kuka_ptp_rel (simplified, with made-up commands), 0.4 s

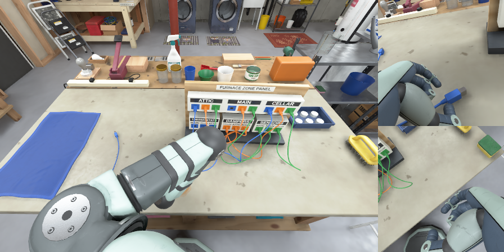R joints 152 55 37 83 74 -50 -8, 464 -333 347, -20 80 -57, 58 -38 -72, 20, tips 14 17 90, 14 62 92, 5 37 62, -8 34 56. L joints 87 -19 -7 137 81 60 170, 368 301 33, 52 -22 -83, -39 -92 0, 20, tips 14 -17 90, 14 -61 91, 5 -37 63, -8 -34 56. Torso joints 826. Base. Head 31 49. Camera 121 39 676, 56 34 -75, 52 -86 0

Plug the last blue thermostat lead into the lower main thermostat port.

R: PTP_REL {A1 -0.14, A2 0.19, A3 0.10, A4 0.27, A5 -0.19, A6 0.26, A7 0.22}
R: GRIP(19.7)
L: PTP_REL {A1 -0.94, A2 -0.78, A3 -0.95, A4 -1.16, A5 -1.69, A6 -0.20, A7 -0.69}
L: GRIP(19.9)
SET_torso({t1 1.7})
